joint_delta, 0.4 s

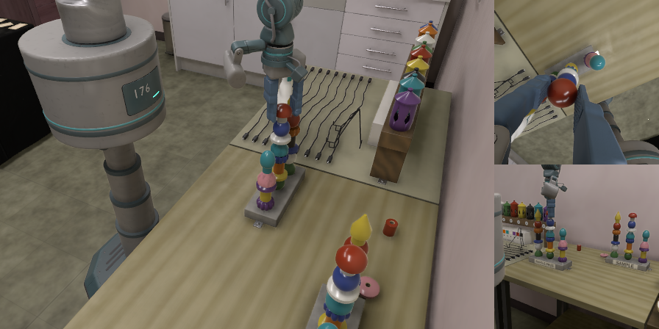R joints -3 41 112 0 27 -134, 536 22 270, 0 0 -100, -68 -74 0, 44. Torso joints 412. Base. Camera 829 -688 731, -36 69 -62, 89 46 0

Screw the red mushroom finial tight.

R477497512499493999490 B500500500
